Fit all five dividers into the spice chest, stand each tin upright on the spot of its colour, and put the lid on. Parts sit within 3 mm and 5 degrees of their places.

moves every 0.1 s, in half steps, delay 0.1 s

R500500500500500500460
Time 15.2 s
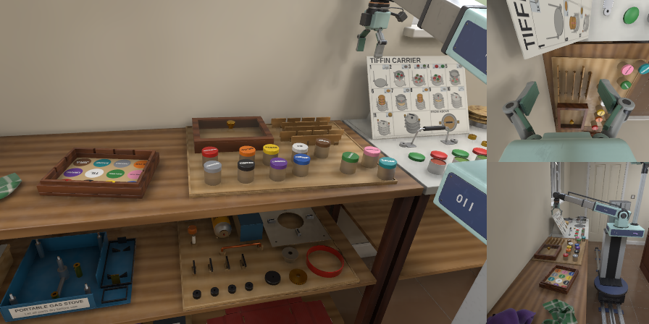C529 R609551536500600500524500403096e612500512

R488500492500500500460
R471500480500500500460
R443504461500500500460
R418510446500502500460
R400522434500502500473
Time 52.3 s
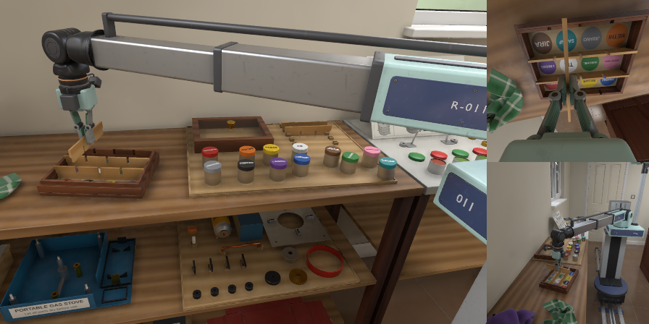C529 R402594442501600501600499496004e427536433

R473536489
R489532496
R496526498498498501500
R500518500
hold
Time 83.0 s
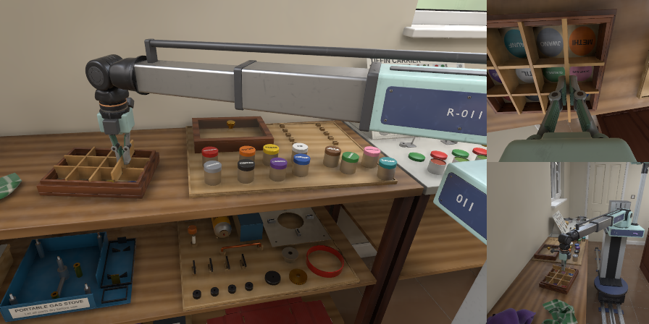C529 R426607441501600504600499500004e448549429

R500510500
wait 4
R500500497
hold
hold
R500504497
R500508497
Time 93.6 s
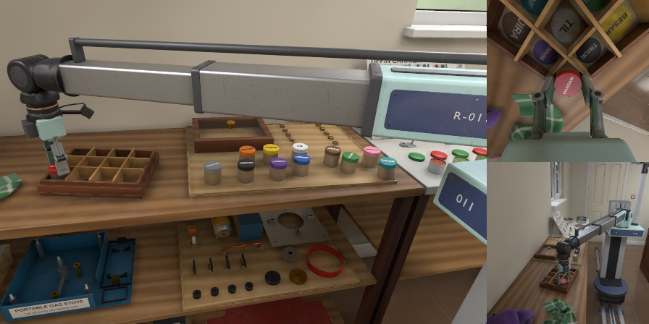C529 R390606427500600500571500429045e414547420

hold
hold
R500500500500500500517
hold
hold
hold
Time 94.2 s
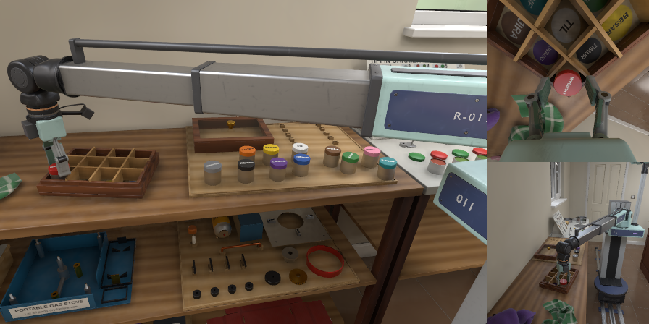C529 R390606427500600500571500429062e414548420

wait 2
R500476500
R506452501
R528430503
R558428505
R594446509
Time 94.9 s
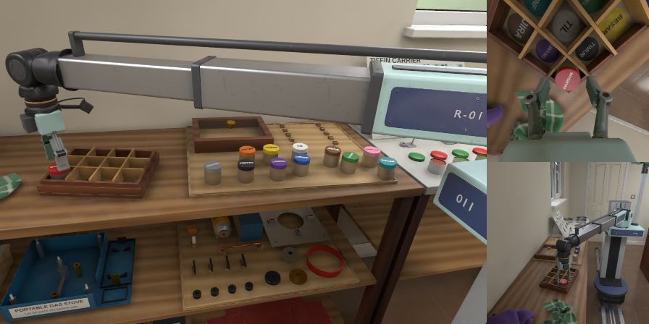C529 R391600427500600500571500429062e415543420

R622468512
R645488514
R653500515
R655504514
R655504514
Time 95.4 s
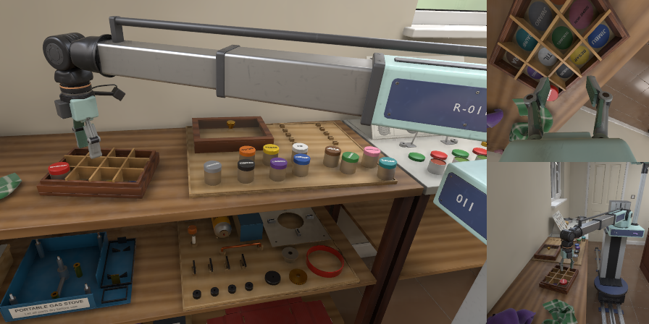C529 R416594430500600500571500429062e443537421

R655506514
R655506514
R656506515
R655506514
R655506514
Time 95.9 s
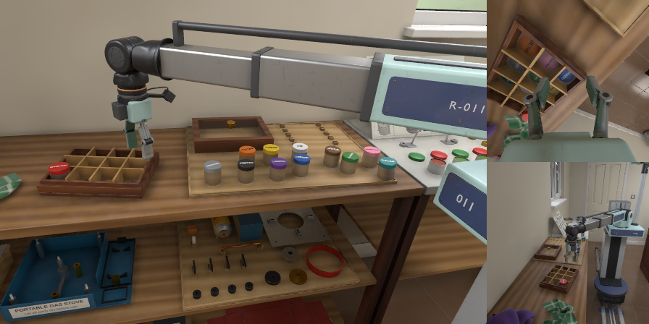C529 R446595433500600500571500429062e472538423

R653506515
R648510514
R639512513
R617514511
R592514508
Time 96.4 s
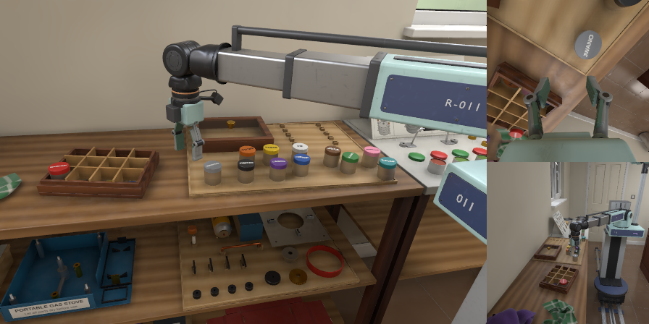C529 R475597436500600500571500429062e499539424

R558510505
R531506503
hold
hold
hold
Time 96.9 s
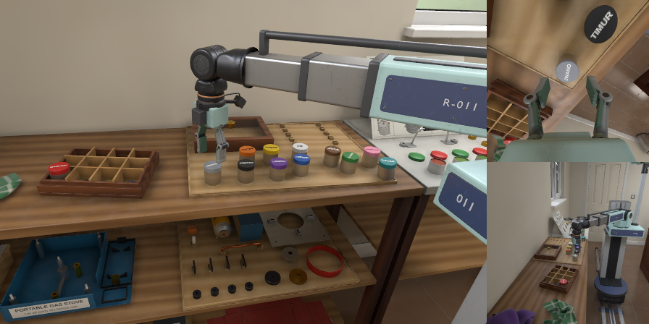C529 R485598436500600500571500429062e506540424

R500502500500498500500
hold
hold
hold
R503518503
R505536506
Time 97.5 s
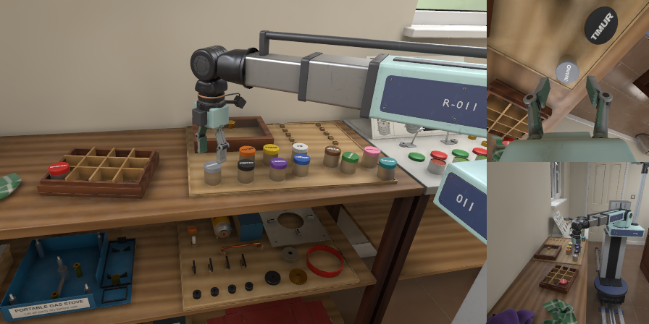C529 R485599436500600500571500430062e506541424

R505550506
R504550505
R501536502
hold
hold
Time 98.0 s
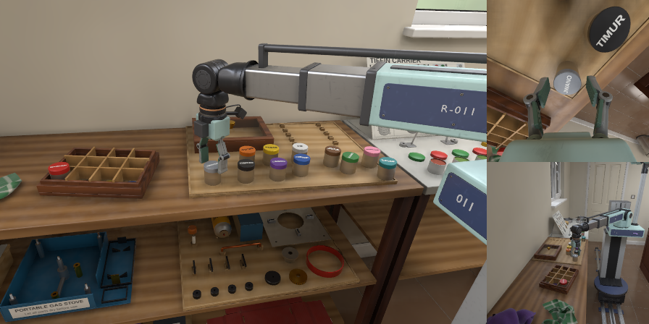C529 R485606437500600500571500430062e507547425

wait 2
R500500500499502498460
R500500500499502498460
R500500500499500498460
R500500500500500500500
R500500500500500500460
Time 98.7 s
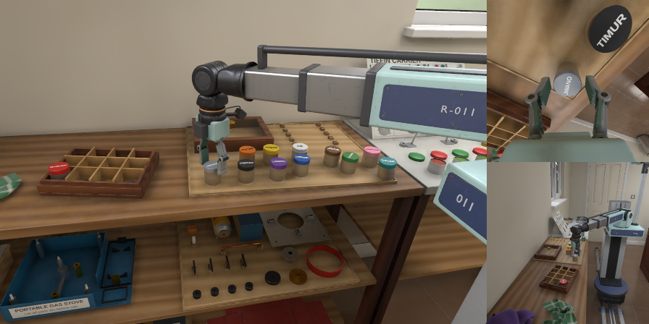C529 R485607437500600500571499429045e507548425

R500500500500500500490
R500500500500500500490
R500500500500500500490
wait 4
R500476500
R498450501
R497422500
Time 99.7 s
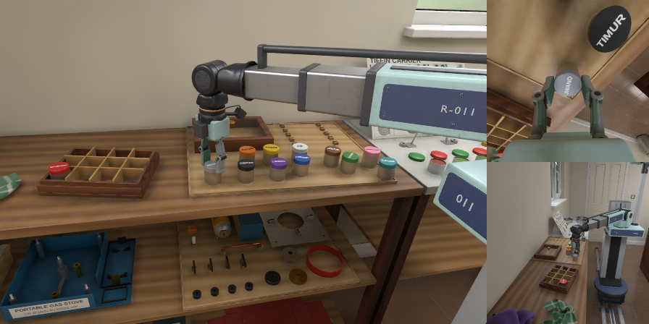C529 R485606437500600500571500429045e507548425

R491408502
R468406508
R440414518
R406438527
R380462533
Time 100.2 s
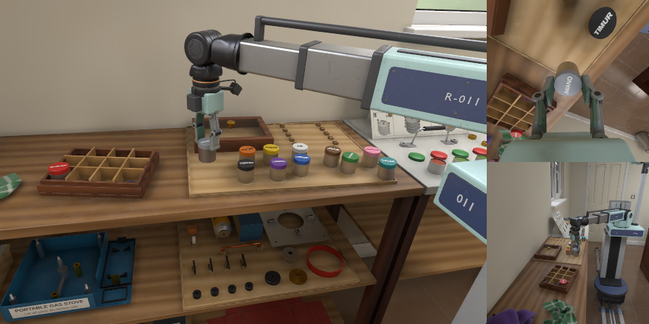C529 R478588439500600500571500429045e500532427

R362482537
R354492539
R352498540
R353500541
R355506540
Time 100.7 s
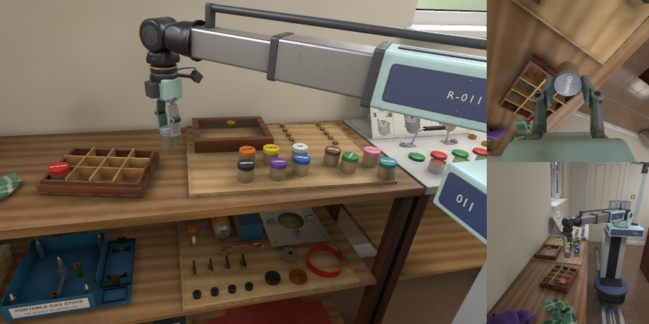C529 R454586446501600500571499429045e478529433

R359510539
R365516537
R374520535
R393522530
R416522524
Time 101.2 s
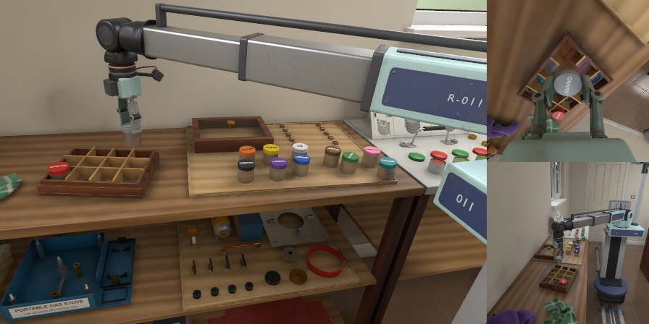C529 R425589454501600500571499429045e447532443

R447516514
R472508507
hold
hold
hold
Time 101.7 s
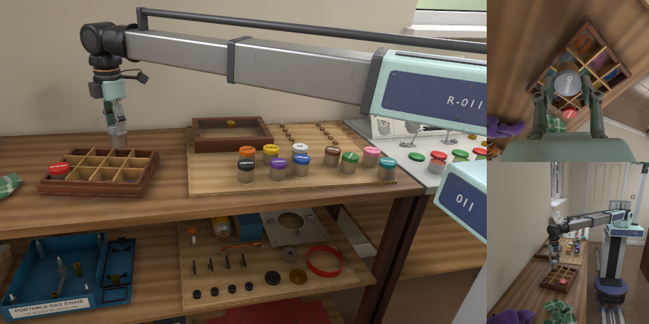C529 R419591456500600500571500429045e441534445

R502522499
R502546499
R502570499
R502578499
R502568499
R500554500
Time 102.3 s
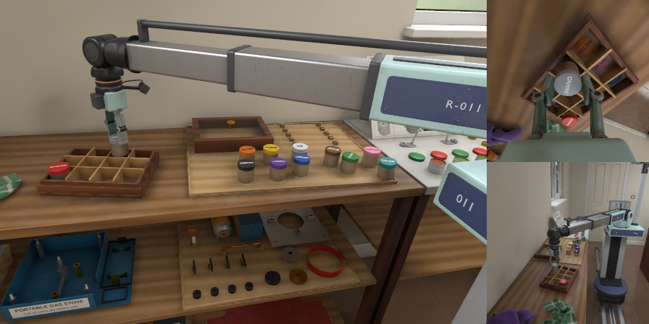C529 R419599455500600500571499429045e441541445

R500534500
hold
hold
hold
R500500500500500500517
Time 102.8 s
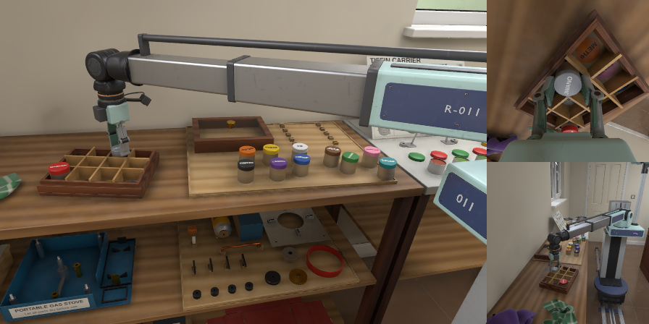C529 R419606455500600500571500429045e441548445

hold
hold
hold
hold
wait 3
R500478500
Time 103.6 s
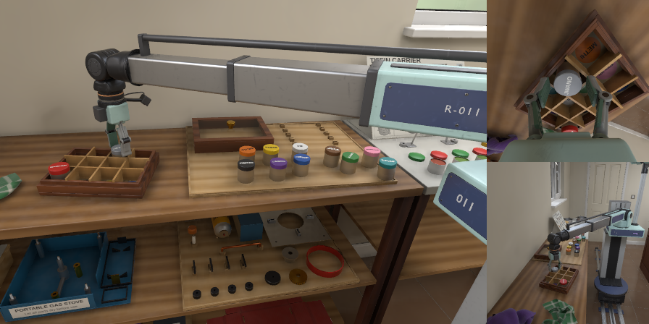C529 R419606455500600500571500429062e441548445

R504456499
R523434497
R549428491
R584444486
R613464481
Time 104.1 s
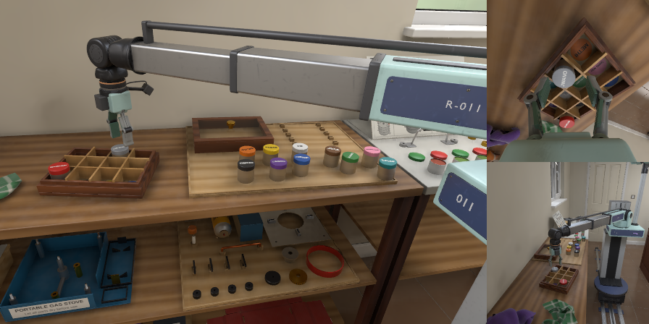C529 R423597455500600500571500429062e444541444

R633484477
R642496475
R646504474
R646506474
R648506473
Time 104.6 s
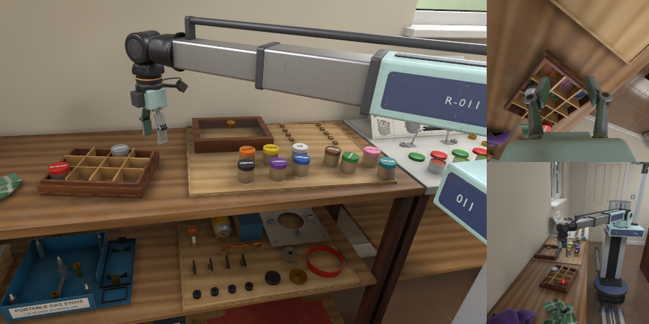C529 R451594450500600500571500429062e473537438

R646506474
R648506473
R646506474
R646506474
R645506476
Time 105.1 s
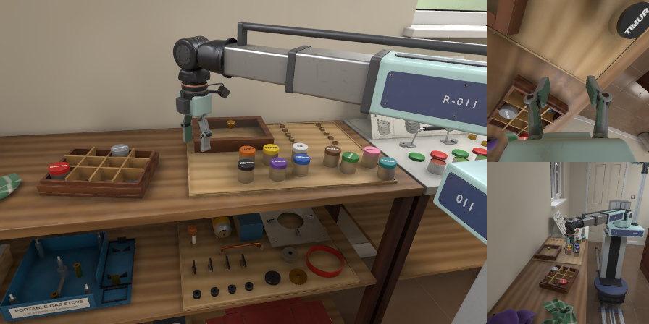C529 R480595445500600500571500429062e501538432

R639510475
R630514477
R610516480
R586514485
R554510490
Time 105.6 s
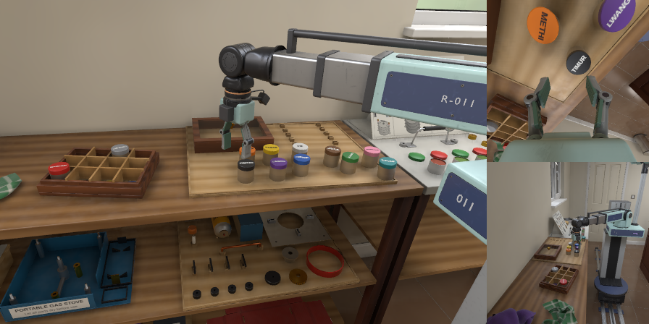C529 R504598441500600500571500429062e524540427

hold
R512502498
hold
hold
R500500500
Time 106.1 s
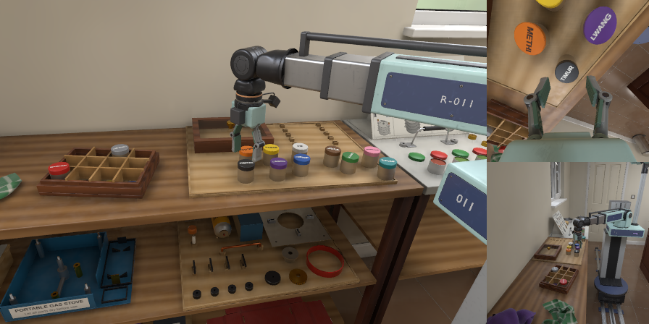C529 R507598440500600500571500429062e527540426

R500504500501500502500
R501518504
R502536506
R503548507
R502548506
R501536502
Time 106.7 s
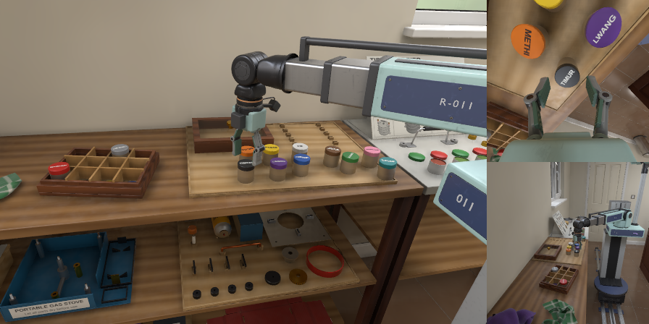C529 R507603441500600500571500429062e528545426

R500520500
hold
hold
hold
R500500500500498500460
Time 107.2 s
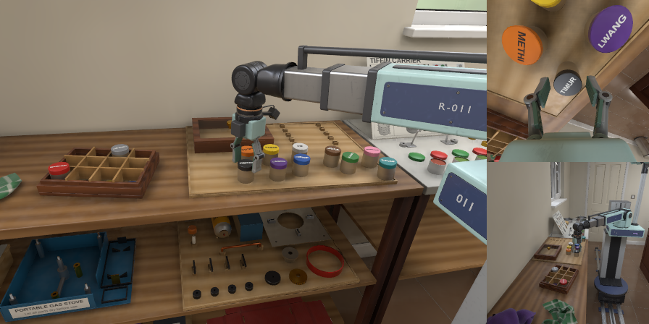C529 R507607441500600500571500429062e528548426

R500500500500498500460
R500500500500500500460
R500500500500500500460
R500500500500500500460
R500500500500500500490
R500500500500500500490
